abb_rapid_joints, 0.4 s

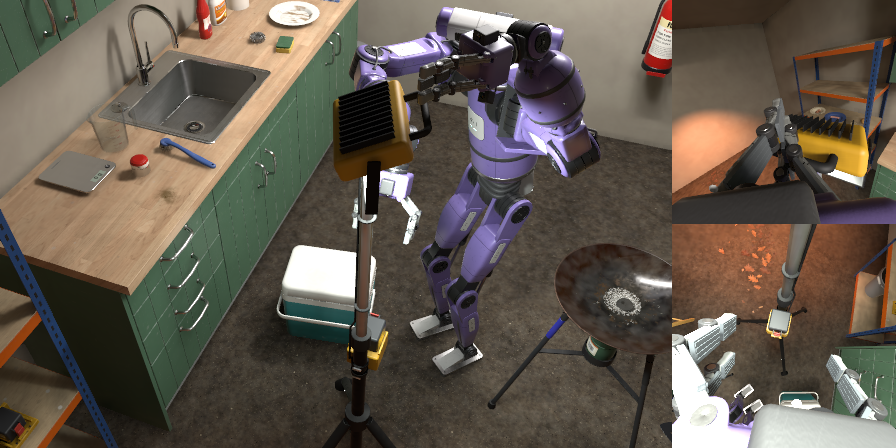R joints 118 15 -78 73 -95 63 -138, 555 327 1226, 37 38 -85, 71 -70 0, 128. L joints 114 92 -39 76 -113 66 -162, 583 495 1776, 99 16 -3, 16 -99 0, 0. Torso joints 533. Camera 1141 1340 2418, -29 -65 -70, -91 41 0
T_ROB_R: MoveAbsJ [117.6,15.2,-78.1,73.2,-95.4,63.1,-138.0], vmax, fine, tool0;
T_ROB_R: g_MoveTo 127.8;
T_ROB_L: MoveAbsJ [114.0,91.6,-39.0,76.2,-112.9,66.4,-161.6], vmax, fine, tool0;
T_ROB_L: g_MoveTo 0.0;
Set_torso [533.3];

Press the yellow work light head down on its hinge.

T_ROB_R: MoveAbsJ [117.4,15.2,-78.1,73.0,-95.3,63.0,-138.2], vmax, fine, tool0;
T_ROB_R: g_MoveTo 128.0;
T_ROB_L: MoveAbsJ [113.7,99.5,-36.2,86.7,-107.9,73.7,-157.3], vmax, fine, tool0;
T_ROB_L: g_MoveTo 44.4;
